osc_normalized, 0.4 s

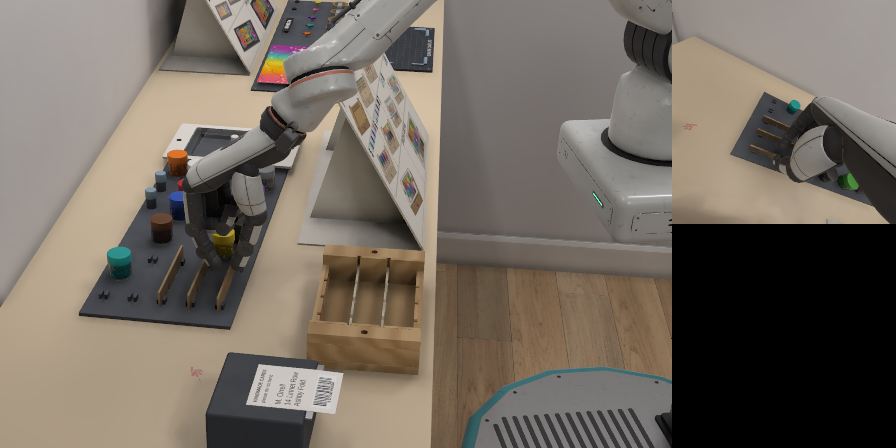R 757 204 57, -1 15 -99, 93 -36 -7, 2, tips 21 50 176, 23 84 178, 9 62 105, -14 57 94, -30 55 84. Base. Camera 801 1549 859, -13 -86 -49, -99 13 2

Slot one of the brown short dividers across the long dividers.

[-0.003, -0.005, -0.138, 0.000, 0.000, 0.000, 0.97, 0.000, 0.000, 0.000, 0.000, 0.000, 0.000, 0.000, 0.000, 0.000, 0.000, 0.000, 0.000, 0.000, 0.000, 0.000, 0.000, 0.000, 0.000]
